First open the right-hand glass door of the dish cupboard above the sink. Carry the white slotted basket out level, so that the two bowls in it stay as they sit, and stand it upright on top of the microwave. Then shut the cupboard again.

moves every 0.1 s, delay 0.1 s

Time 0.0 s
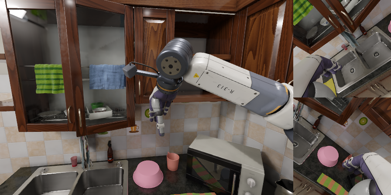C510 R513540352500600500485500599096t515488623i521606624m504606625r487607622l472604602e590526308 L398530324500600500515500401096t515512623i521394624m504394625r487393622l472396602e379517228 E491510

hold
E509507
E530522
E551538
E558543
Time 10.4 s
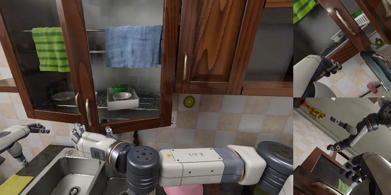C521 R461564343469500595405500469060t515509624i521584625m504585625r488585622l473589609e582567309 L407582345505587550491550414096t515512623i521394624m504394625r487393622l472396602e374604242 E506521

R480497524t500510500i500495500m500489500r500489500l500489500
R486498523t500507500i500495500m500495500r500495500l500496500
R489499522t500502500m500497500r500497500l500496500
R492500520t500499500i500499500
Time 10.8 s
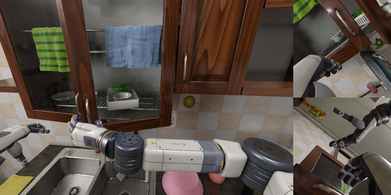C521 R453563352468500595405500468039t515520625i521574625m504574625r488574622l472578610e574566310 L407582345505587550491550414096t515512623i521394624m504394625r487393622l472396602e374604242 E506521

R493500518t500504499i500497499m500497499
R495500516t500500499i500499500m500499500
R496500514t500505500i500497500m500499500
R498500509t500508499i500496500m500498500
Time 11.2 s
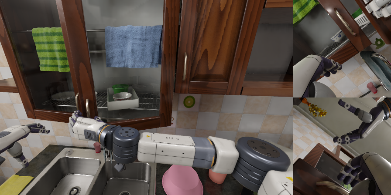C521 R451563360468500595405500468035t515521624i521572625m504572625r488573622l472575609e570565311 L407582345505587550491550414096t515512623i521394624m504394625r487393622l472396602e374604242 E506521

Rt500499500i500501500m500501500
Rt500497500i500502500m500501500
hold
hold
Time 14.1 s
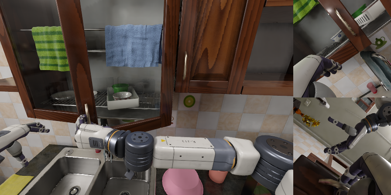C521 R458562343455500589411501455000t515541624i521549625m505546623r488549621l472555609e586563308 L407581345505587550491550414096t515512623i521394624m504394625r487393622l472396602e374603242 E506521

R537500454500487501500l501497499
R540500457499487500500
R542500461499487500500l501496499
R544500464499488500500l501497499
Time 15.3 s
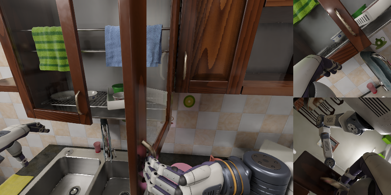C521 R511562302416499555445501416000t515541624i520549625m505546623r488548621l472554609e639556259 L407581345505587550491550414096t515512623i521394624m504394625r487393622l472396602e374603242 E506521

R551500496499489500500
R545500499499491500500
R537500501499492500500r500498499
R528500502499494499500
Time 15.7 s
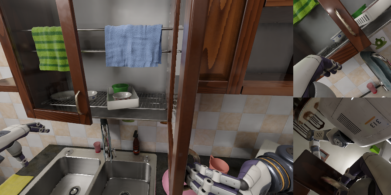C521 R530563299409499542458500409000t515540624i520549625m505546623r488548621l473554609e643559247 L407581345505587550491550414096t515512623i521394624m504394625r487393622l472396602e374603242 E506521

R519500502499496499500
R512500502499498500500
hold
Rt503530485
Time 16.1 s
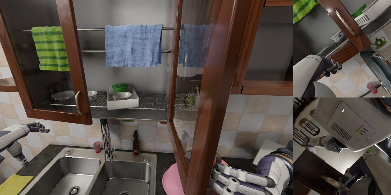C521 R537563299407500537463500407000t515541624i520549625m505546623r488548621l472555609e644559245 L407581345505587550491550414096t515512623i521394624m504394625r487393622l472396602e374603242 E506521

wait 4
R499500502
hold
hold
hold
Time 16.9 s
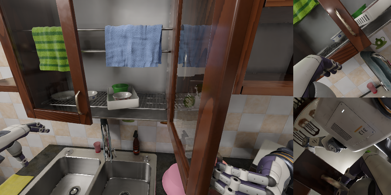C521 R537563300407499537463500407000t515541624i520549625m505546623r488548621l473555609e644559245 L407581345505587550491550414096t515512623i521394624m504394625r487393622l472396602e374603242 E506521

hold
Li501500500r500508501l500501501
Li502500500m501500500r500538496l502520507
Li502500500m502500500r502563471l505552498
Lr502553450l507562471
Lr502526452l505541452
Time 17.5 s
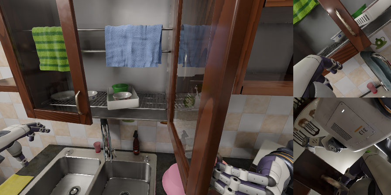C521 R537563300407499537463500407000t515541624i520549625m505546623r488548621l473555609e644559245 L407581345505587550491550414096t515512623i523394624m506394625r489455594l477448600e374603242 E506521

Rl500496499 Lr501505473l502514462
Rt503529485i500484493 Ll500500483
Rt503528485i500485493m499496498
Rt501514494i501493497m499498499r500499500l500498499 L503501502500499500500t500489501i501515501m500512500r500499498l501499497
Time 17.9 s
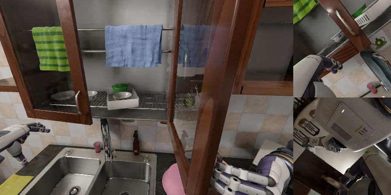C521 R537563300407499537463501407000t514540624i519549625m505546623r488548621l472554609e644559245 L407581345505587550491550414096t515512623i523394624m506394625r490460567l478462561e374603242 E506521

Rt500498499i501502500m500501500r500499500l501500500 L509501503500498500500t500488501
R501500502t500496500i501505501m501504501r500502500l499502500 L520501505499496500500t500486501i500513500m500512500
Rt499494500i500507501m501506501r500504500l500502500 L532501508499494500500t500488500i500511500m500512500
Rt499489500i500515501m500515502r500514500l500510500 L534501509499494500500t500487500i500512500m500512500
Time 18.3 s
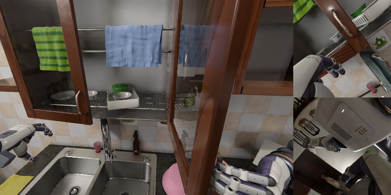C521 R537563300407499537463500407000t515537623i520551625m505548623r488549622l472556609e644559245 L412582346503587549495550413075t515498624i524411625m506407625r490459566l479461559e373601244 E506521

R501500501t500487500i500520500m500517501r499521499l500515500 L527501507500495500500t500488500i500512500m500512500
R501500500t500491500i500520499m499515501r500517500 L520500505500496500500t500489500i500512500m500512500e492470512
Rt501495501i501510500r500508500l500507500 L517500503500496500500t500490500i500512500m500512500e491464510
Rt501499501i501500501m499504501l500501500 L517500503500497500500t500491500i500512500m500512500e491458510
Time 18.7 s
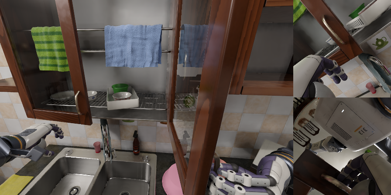C521 R538563300407500537463500407030t514525624i521573625m504567625r488570621l472571609e644559245 L423583349499587549501549413041t515482625i524428626m506425625r490459566l479461559e368586251 E506521

L516501503499497500500t500491500i500506500m500511500e494466513
R501500500i500496500m500501500 L516501504499497500500t500491500i500504500m500505500
R502500500t500501500 L520500506499495499500t500496500m500504500
L527500509499495499500t500496500
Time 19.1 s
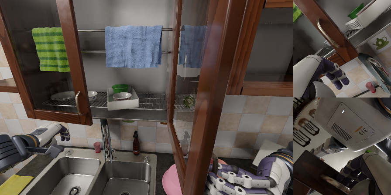C521 R538563300407500537463500407029t515524624i521569626m504568625r488569621l472571609e644559245 L428583350497588548505548413023t515473625i524435626m506434626r490459566l479461559e367578256 E506521

R501500500i500499500 L533499511499494500500t500497499i500503499m500504499
R502500500 L537496515499494501500t500499500i500501500m500501500
R503501499 L542491520499493500500t500499500i500499500
R503500499 L542484525500493500500i500499500
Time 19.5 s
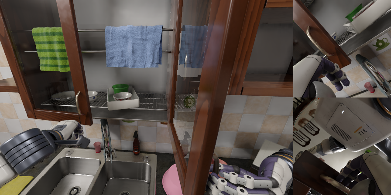C521 R539563300407500537463500407028t515525624i521568626m504569625r488569621l472571609e644559244 L443581356493588547514547413019t515471624i524437625m506437625r490459566l479461559e385595284 E506521

R503500499 L538479529500494500500
R504500498 L530476532
R507500497 L522474533500498500500
R512500494 L516472533
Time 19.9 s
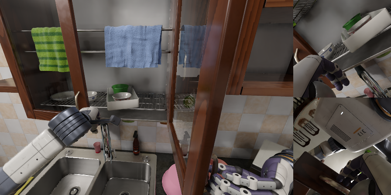C521 R540563299407500537463500407028t515525624i521568626m504569625r488569621l472571609e644560242 L456572368490588546519547414019t515470624i524437625m506437625r490459566l479461559e402592303 E506521

R519500492 L514471533
R524500490 L513471533
R526500490 L513472531
R522500491 L510477526
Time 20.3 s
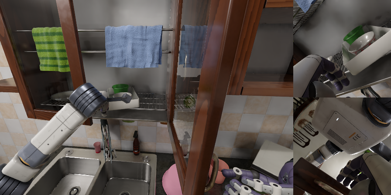C521 R548563296407500537463500407028t515525624i521568626m504569625r488569621l472571609e645561236 L461562380490588546519547414019t515470624i524437625m506437625r490459566l479461559e411586310 E506521

R516500494 L507483519
R509500496 L503490512500500500500e506489505
hold
hold
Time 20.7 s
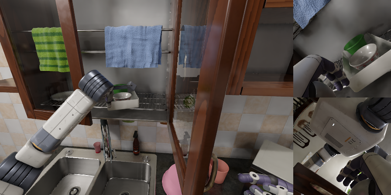C521 R553564294407500537463500407028t515525624i521568626m504569625r488569621l472571609e646562229 L464556386490589545519546413019t515470624i524437625m506437625r490459566l479461559e417580315 E506521

R500500500
L500500500
hold
hold
hold
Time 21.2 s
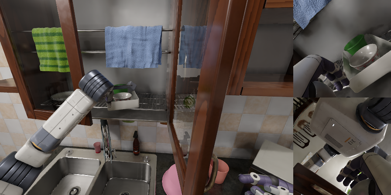C521 R554564294407500537463500407028t515525624i521568626m504569625r488569621l472571609e646562229 L463557386490588546519547414019t515470624i524437625m506437625r490459566l479461559e416580315 E506521

R500500499
hold
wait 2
L500501506
L499502513
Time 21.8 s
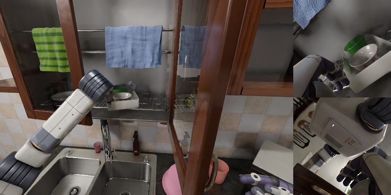C521 R554564293407500537463500407028t515525624i521568626m504569625r488569621l472571609e646562229 L463557386490588546519547414019t515470624i524437625m506437625r490459566l479461559e417580315 E506521

L499503522
L498504529
L498507532
L499510530
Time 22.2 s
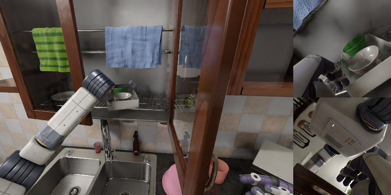C521 R554564293407500537463500407028t515525624i521568626m504569625r488569621l472571609e646562229 L463558394490589545519546413019t515470624i524437625m506437625r490459566l479461559e419579316 E506521

L499514520
L499517510
L500519503
L500518500
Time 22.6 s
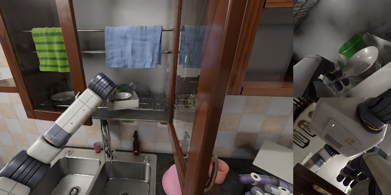C521 R554564293407500537463500407028t515525624i521568626m504569625r488569621l472571609e646562229 L462563403490589545519546413019t515470624i524437625m506437625r490459566l479461559e420581316 E506521

L498516499
L496514499
L494509499
L494506498e491501496
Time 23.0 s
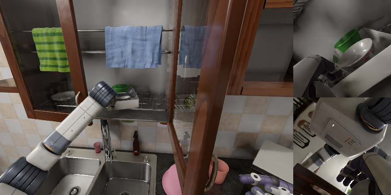C521 R554564293407500537463500407028t515525624i521568626m504569625r488569621l472571609e646562229 L462570403490588546519547414019t515470624i524437625m506437625r490459566l479461559e418586314 E506521

L495502498e493498498
Le497500499
hold
Lm501499500
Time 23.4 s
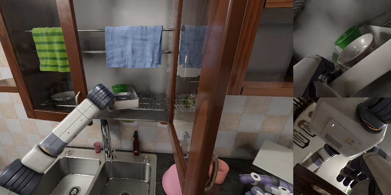C521 R554563293407500537463500407028t515525624i521568626m504569625r488569621l472571609e646562229 L460571402490588546519547414019t515470624i524437625m506437626r490459566l479461559e417586313 E506521

hold
Lt500495500i500504500m500505500
L500500500
Lt500495500i500504500m500506500
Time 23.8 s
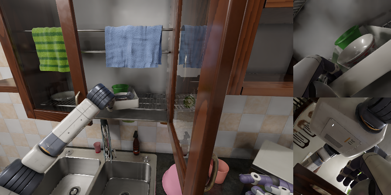C521 R554563293407500537463500407028t515525624i521568626m504569625r488569621l472571609e646562229 L460571402490588546519547414015t515468625i524438625m506438626r490459566l479461559e417586313 E506521

Lt500495500i500504500m500506500
Lt500495500i500504500m500506500
Lt499500500i500505500m500506500
Li500505500m500505499
